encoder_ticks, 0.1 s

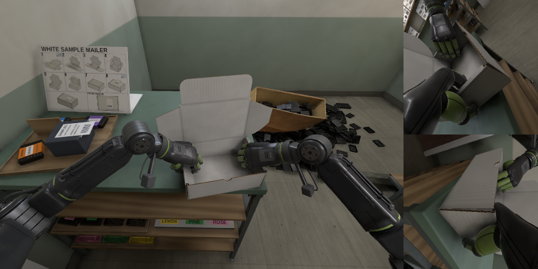R joints 31 42 -30 107 73 -63 -76, 507 -154 871, 61 8 -79, -14 99 0, 13, tips 15 33 124, 21 62 126, 4 60 125, -13 61 122, -28 63 109. L joints 49 34 -50 111 64 -73 -25, 457 61 880, 23 3 -97, -18 98 -1, 21, tips 15 -31 123, 21 -68 125, 4 -67 124, -13 -64 122, -27 -66 109. Torso joints 383. Base. Head 1 42. Camera 101 3 1359, 74 2 -67, 2 -100 0
2404,2524,1711,3268,2880,1327,1179,13,15,33,124,21,62,126,4,60,125,-13,61,122,-28,63,109,2600,2437,1477,3307,2776,1222,1760,21,15,-31,123,21,-68,125,4,-67,124,-13,-64,122,-27,-66,109,383,0,0,2048,2062,2526

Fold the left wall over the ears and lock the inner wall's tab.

2378,2524,1713,3251,2892,1354,1130,0,18,41,122,21,63,126,4,60,125,-13,61,122,-28,63,109,2599,2437,1474,3302,2775,1220,1758,0,19,-60,111,20,-47,119,5,-58,122,-12,-59,120,-27,-64,109,382,0,0,2048,2062,2526
